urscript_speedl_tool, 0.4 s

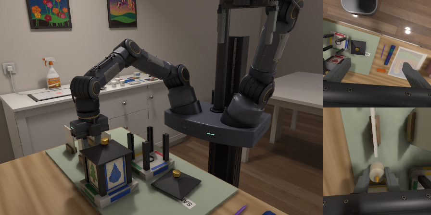R -234 394 723, 0 100 -1, 74 1 67, 31. L 207 31 638, 0 100 0, 80 0 -60, 110. Base. Camera 479, 0 31 95, 100 1 0

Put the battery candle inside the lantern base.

speedl(in_tool([-0.037, 0.063, -0.203, 0.00, 0.00, 0.00]), a=5) # right
rq_move(195) # right
speedl(in_tool([0.001, 0.000, 0.000, 0.00, 0.00, 0.00]), a=5) # left
rq_move(0) # left
set_base([0.000, 0.000, 0.000])
